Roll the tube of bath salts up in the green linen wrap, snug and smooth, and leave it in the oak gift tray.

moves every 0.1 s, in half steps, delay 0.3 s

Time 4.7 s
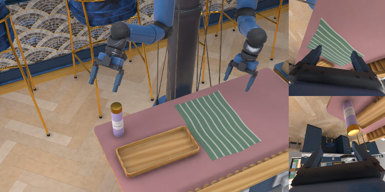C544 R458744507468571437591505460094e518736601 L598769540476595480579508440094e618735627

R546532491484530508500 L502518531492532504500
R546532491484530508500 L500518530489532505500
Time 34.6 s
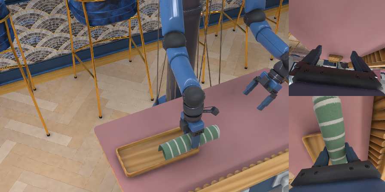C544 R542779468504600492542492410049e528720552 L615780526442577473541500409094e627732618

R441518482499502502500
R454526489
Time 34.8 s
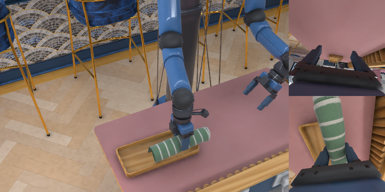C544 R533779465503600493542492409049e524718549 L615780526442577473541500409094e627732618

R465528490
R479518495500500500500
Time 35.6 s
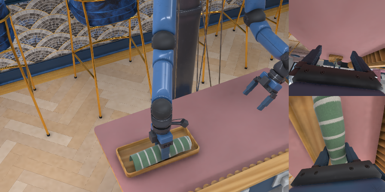C544 R516786460503600493541493409049e518714543 L615780526442577473541500409094e627732618

R490528525
R485530534
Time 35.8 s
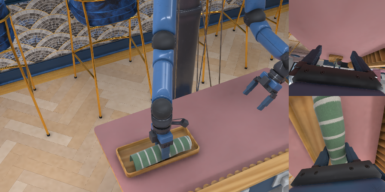C544 R516786460503600493541493409049e518714543 L615780526442577473541500409094e627732618

R484522535
R485516534
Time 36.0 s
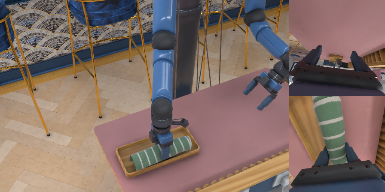C544 R516787461503600493541493409049e517715544 L615780526442577473541500409094e627732618

R488514531
R490512525
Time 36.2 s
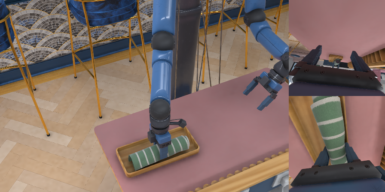C544 R514791465503600493541493409049e517717547 L615780526442577473541500409094e627732618

R493512517500498500518
R496506509
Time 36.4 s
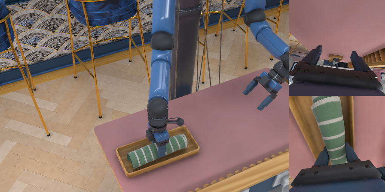C544 R513793469503600493541493409049e516720551 L615780526442577473541500409094e627732618

hold
hold
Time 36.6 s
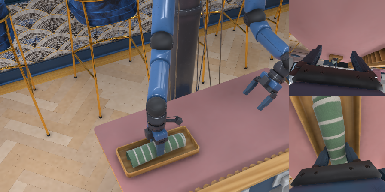C544 R511795472503600493541493409049e516722554 L615780526442577473541500409094e627732618

hold
hold
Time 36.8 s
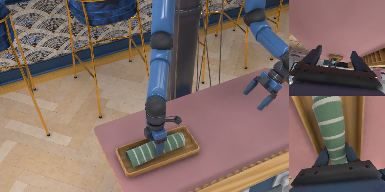C544 R511795472503600493542492409049e516722555 L615780526442577473541500409094e627732618

hold
hold
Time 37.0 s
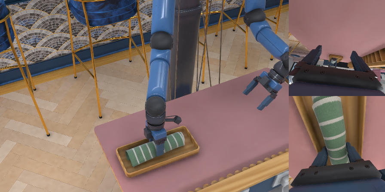C544 R511796473503600493542492409067e516723555 L615780526442577473541500409094e627732618

R500470503
R499440504500500500503
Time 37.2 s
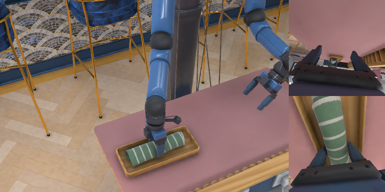C544 R511796473503600493542493409067e516722555 L615780526442577473541500409094e627732618

R497428508
R492428514497500498514
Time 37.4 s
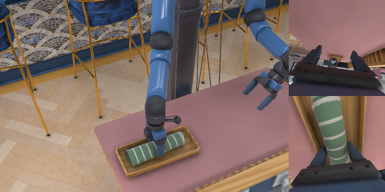C544 R511796472503600493542493409067e516722555 L615780526442577473541500409094e627732618

R487426528489500495500
R482424539481500491526
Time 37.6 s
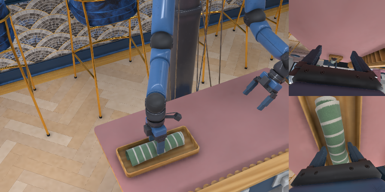C544 R511789473503600493542492409067e516723556 L615780526442577473541500409094e627732618

R479422546478500489500
R478428548478500489500
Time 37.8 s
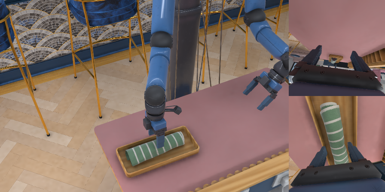C544 R510781474503600492542491410068e516725559 L615780526442577473541500409094e627732618

R485456531487500493500
hold
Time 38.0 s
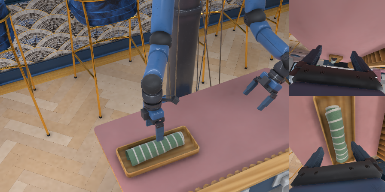C544 R508773478506599485541483410094e515728566 L615780526442577473541500409094e627732618

hold
hold
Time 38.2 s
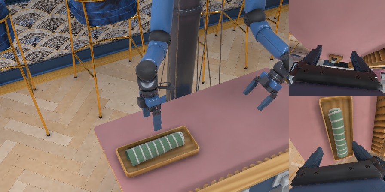C544 R506765484510597476540474412094e514731573 L615780526442577473541500409094e627732618

hold
hold
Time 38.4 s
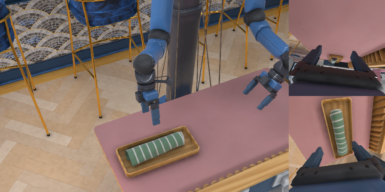C544 R505763485511596475540472413094e514731574 L615780526442577473541499409094e627732618

hold
hold
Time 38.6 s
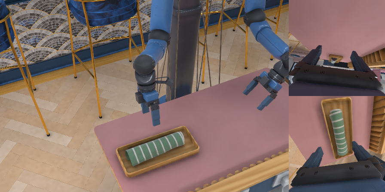C544 R505763485511596475540473413094e514731574 L615780526442577473541500409094e627732618

hold
hold
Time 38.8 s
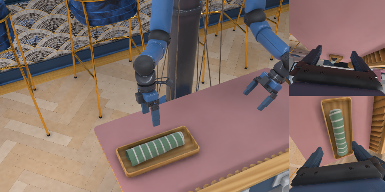C544 R505763485511596475540473413094e514731574 L615780526442577473541500409094e627732618

hold
hold
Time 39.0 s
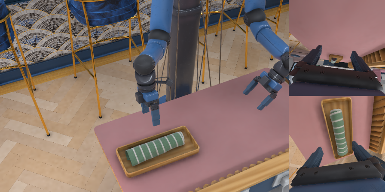C544 R505763485511596475540473413094e514731574 L615780526442577473541500409094e627732618

hold
hold
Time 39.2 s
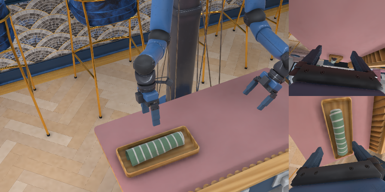C544 R505763485511596475540473413094e514731574 L615780526442577473541500409094e627732618

hold
hold
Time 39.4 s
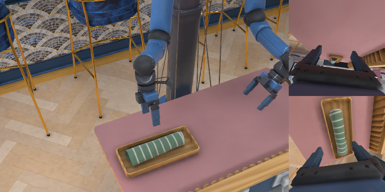C544 R505763485511596475540473413094e514731574 L615780526442577473541500409094e627732618

hold
hold
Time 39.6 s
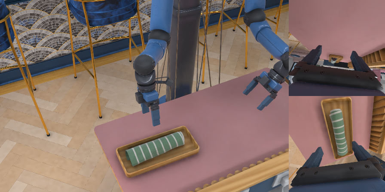C544 R505763485511596475540473413094e514731574 L615780526442577473541500409094e627732618

hold
hold
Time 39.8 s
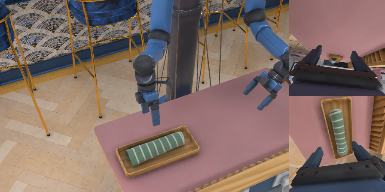C544 R505763485511596475540473413094e514731574 L615780526442577473541500409094e627732618

done
